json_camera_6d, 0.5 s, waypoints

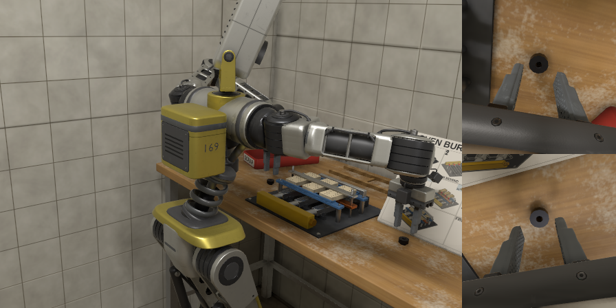R 483 197 1289, -3 95 30, 61 25 -75, 40. L 147 57 1706, -3 95 30, -61 -25 75, 39. Base. Camera 602, 3 -96 -29
{"right": {"position": [0.483, 0.197, 1.289], "rotation": [0.796, -0.155, 0.586, 0.605, 0.254, -0.755], "gripper": 0.040}, "left": {"position": [0.147, 0.057, 1.706], "rotation": [-0.794, 0.155, -0.588, -0.607, -0.253, 0.753], "gripper": 0.039}, "base": [0.000, 0.000, 0.000]}

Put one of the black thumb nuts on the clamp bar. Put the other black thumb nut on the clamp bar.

{"right": {"position": [0.481, 0.237, 1.301], "rotation": [0.796, -0.154, 0.586, 0.605, 0.253, -0.755], "gripper": 0.040}, "left": {"position": [0.146, 0.096, 1.717], "rotation": [-0.794, 0.154, -0.588, -0.607, -0.254, 0.753], "gripper": 0.039}, "base": [0.000, 0.000, 0.000]}
